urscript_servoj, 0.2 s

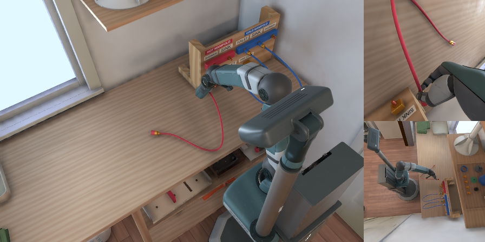R joints 3 11 116 23 -106, 577 -66 156, 51 -61 -61, 15 76 -63, 0, tips 14 37 124, 16 58 125, 6 45 63. Torso joints 537. Base. Camera -252 579 1273, 53 -31 -79, -57 -82 -5
servoj([0.0577, 0.1945, 2.0229, 0.4004, -1.8495])
rq_move(255)
set_thumb([0.014, 0.037, 0.124])
set_index([0.016, 0.058, 0.125])
set_middle([0.006, 0.045, 0.063])
set_torso([0.537])
set_base([0.000, 0.000, 0.0000])

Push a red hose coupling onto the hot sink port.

servoj([0.1625, 0.1919, 1.9721, 0.4982, -1.9665])
set_thumb([0.019, 0.067, 0.109])
set_index([0.022, 0.028, 0.109])
set_base([0.000, 0.000, 0.0001])
